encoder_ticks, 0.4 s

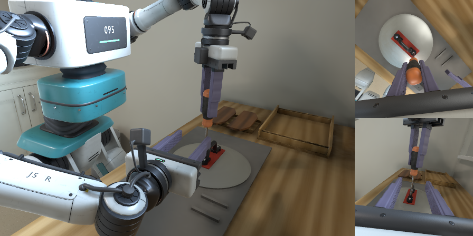R joints 51 63 -70 84 -10 65 -108, 472 -169 162, 9 100 -4, 100 -9 0, 60. L joints 117 -4 -113 66 125 -80 103, 481 -59 198, 0 -2 -100, 66 -76 1, 29. Torso joints 319. Base. Camera 600 -634 416, -31 87 -39, 94 35 3
2624,2763,1248,3004,1931,2787,820,60,3376,2000,764,2804,3473,1141,3220,29,319,0,0,2048

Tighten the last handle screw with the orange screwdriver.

2624,2761,1248,3001,1931,2788,819,60,3393,1990,724,2812,3506,1172,3467,0,320,0,0,2048
